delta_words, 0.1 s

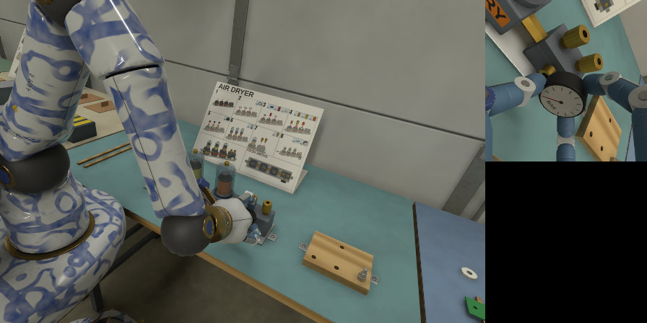R 62 409 476, 42 51 75, 88 -43 -20, 38, tips 0 -29 146, 22 12 146, -23 13 146. Base. Camera 510, 6 48 87, 99 -13 0

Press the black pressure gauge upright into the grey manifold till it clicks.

R left 5 down 21 near 10 tipaway 7 tipright 4 close 15t500527488i471481481m529481481 B500500500
